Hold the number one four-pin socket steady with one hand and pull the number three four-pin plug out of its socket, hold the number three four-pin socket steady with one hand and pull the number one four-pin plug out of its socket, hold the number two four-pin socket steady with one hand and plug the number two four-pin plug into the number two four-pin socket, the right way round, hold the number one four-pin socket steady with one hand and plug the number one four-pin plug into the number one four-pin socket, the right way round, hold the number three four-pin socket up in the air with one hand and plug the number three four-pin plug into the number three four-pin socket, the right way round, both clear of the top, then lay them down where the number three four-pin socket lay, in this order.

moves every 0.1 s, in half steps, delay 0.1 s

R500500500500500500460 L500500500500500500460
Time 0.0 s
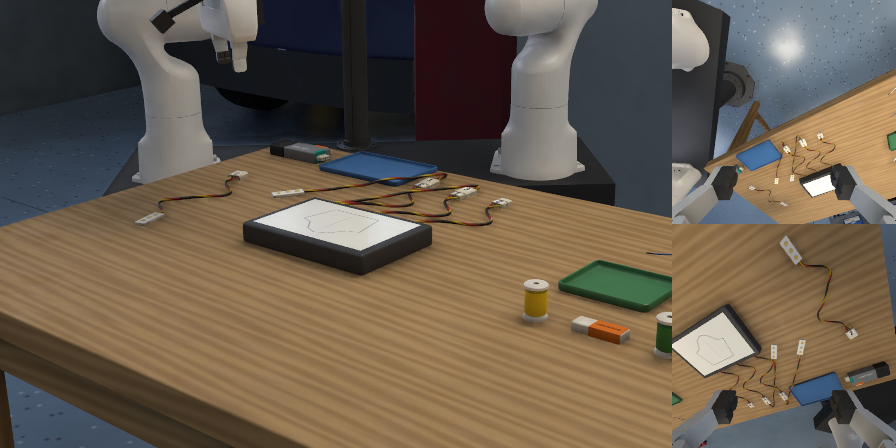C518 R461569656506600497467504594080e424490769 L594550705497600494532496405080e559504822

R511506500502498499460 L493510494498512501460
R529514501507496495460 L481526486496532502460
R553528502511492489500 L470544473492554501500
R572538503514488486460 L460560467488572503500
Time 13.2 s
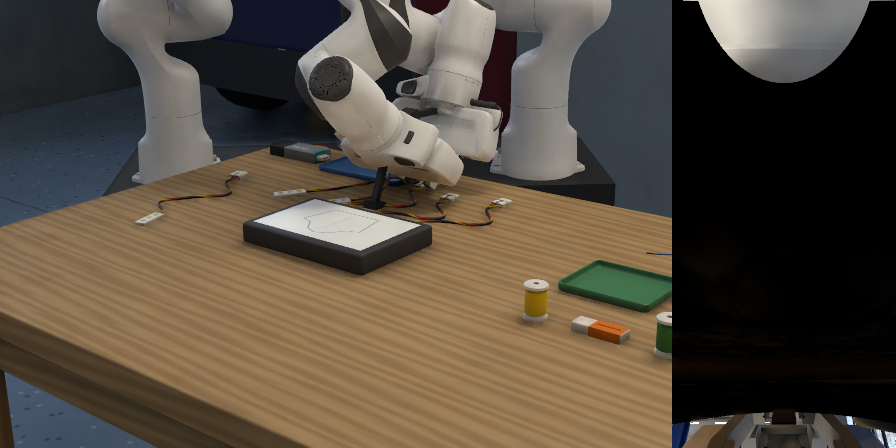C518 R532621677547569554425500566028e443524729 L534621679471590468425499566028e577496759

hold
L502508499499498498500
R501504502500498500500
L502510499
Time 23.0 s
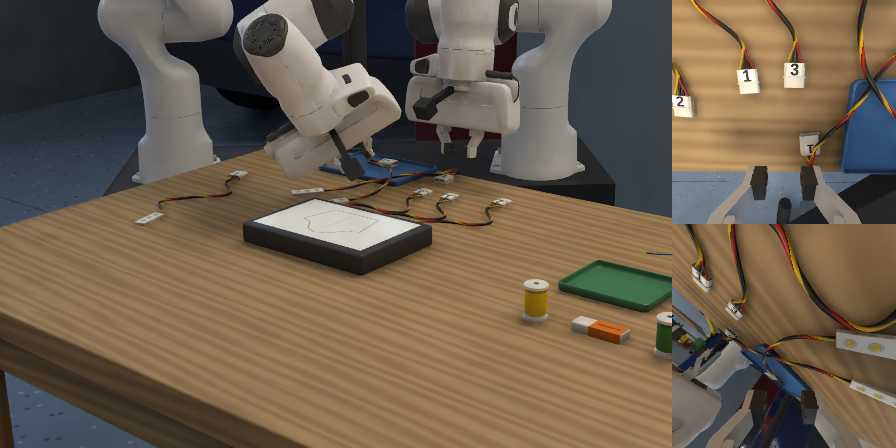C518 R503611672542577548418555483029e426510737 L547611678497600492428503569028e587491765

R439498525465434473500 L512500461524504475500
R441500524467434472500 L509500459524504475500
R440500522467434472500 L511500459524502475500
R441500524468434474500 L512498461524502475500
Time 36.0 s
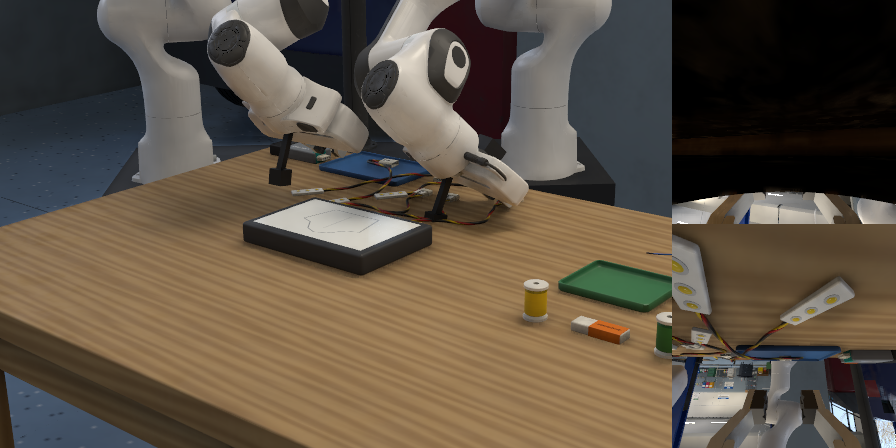C518 R496608679547570555424500565028e431506742 L560621652563569535452500588028e571524727

R510500494 L500482496
R523502486 L500464494501500502500
R538504476 L498456512492494512500
R547504466 L497462536482490525500
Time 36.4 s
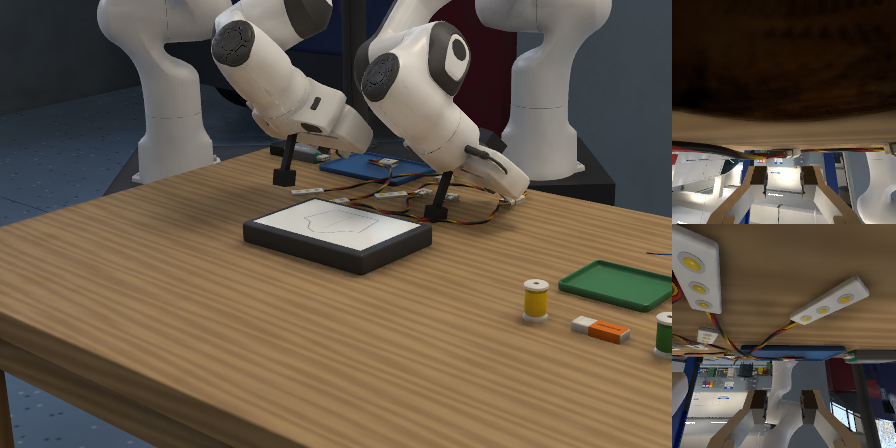C518 R500609677546570555424500565028e433509739 L560617652562571535451500587028e573520729

R555504460 L495472561471486536500
R557504455 L487486579464482543500
R568506449 L478494593458478552500
R588506445 L464498603455476559500
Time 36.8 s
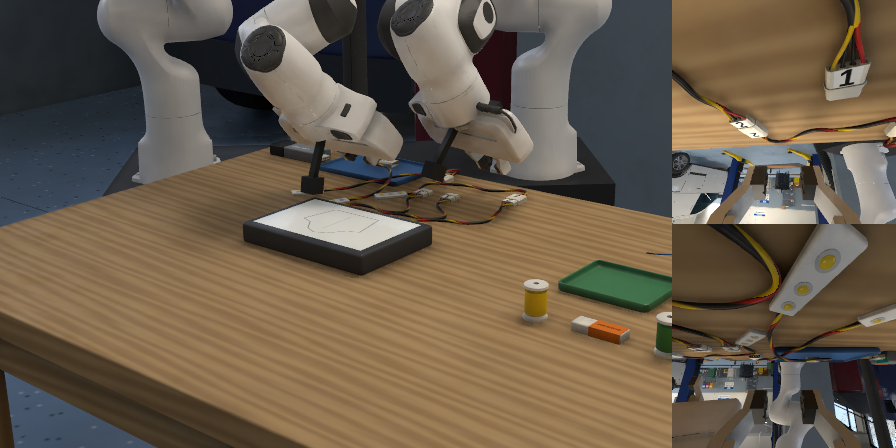C518 R512609667546570555424500564028e439519731 L557612666536591521441505580028e584498750

R593506453 L458500599455476559500
R582504469 L461498579458476556500
R568504476 L465498562463478552500
R550504486 L477500544471484540500
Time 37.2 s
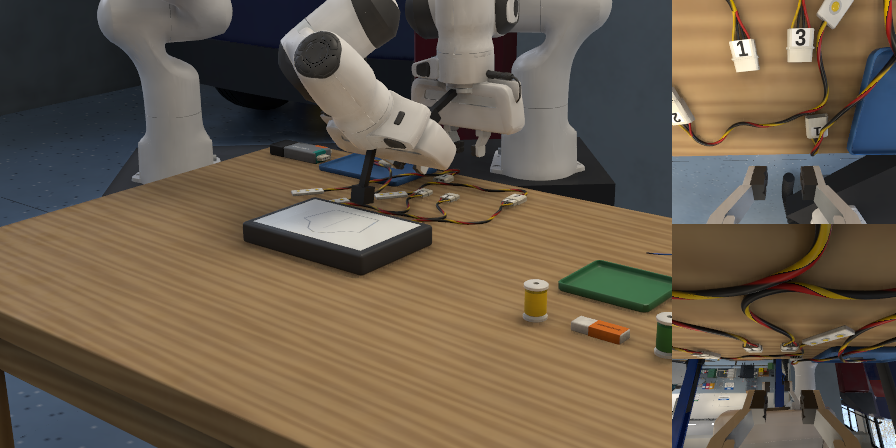C518 R531610658546570555423499564028e448535725 L548611685493599492426501567028e589488774

R532504493 L487500527476490527500
R520502496 L492500516480492519500
R513500499 L494500511479494513500
R506500500 L498502505483496505500
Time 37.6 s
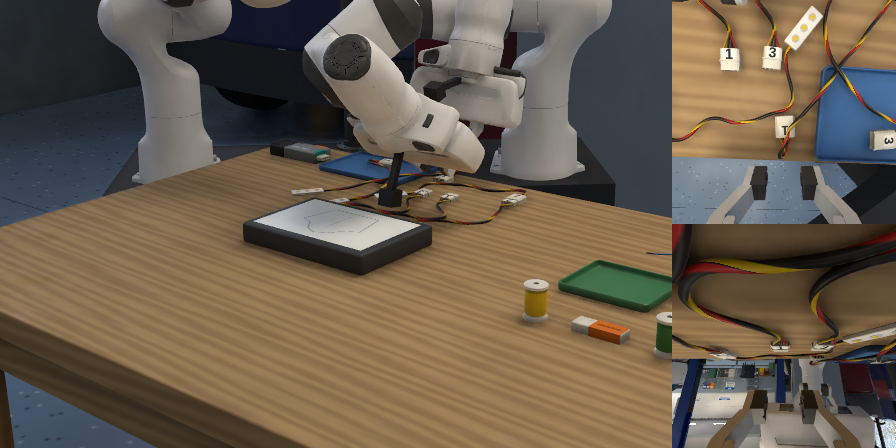C518 R538611657546570555424500564028e450539724 L546611691475593473421497562028e588488778

R502500499 L499504503491498499500
L500504500497500499500
hold
L500502500
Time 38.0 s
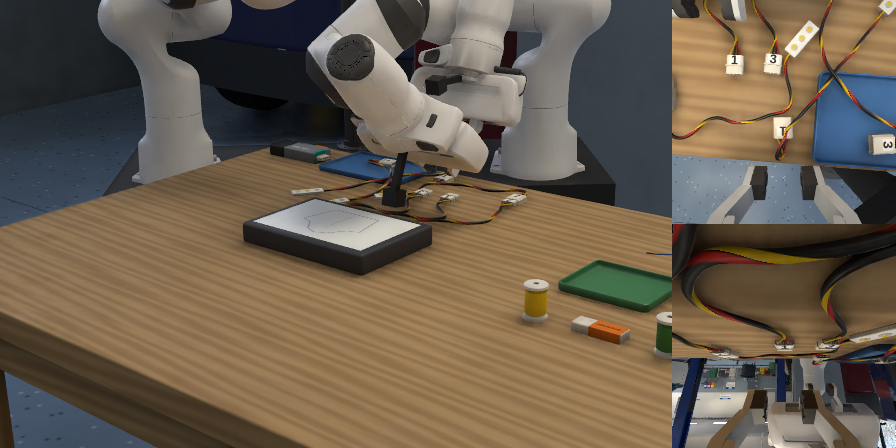C518 R538611657546570555424500565028e450539724 L545611692474590466421500561028e587488777

R503502501 L499506498
R507512508 L494516490498498501500
R512524514 L489528483497498503500
R513530516500498500500 L487532484497498503500
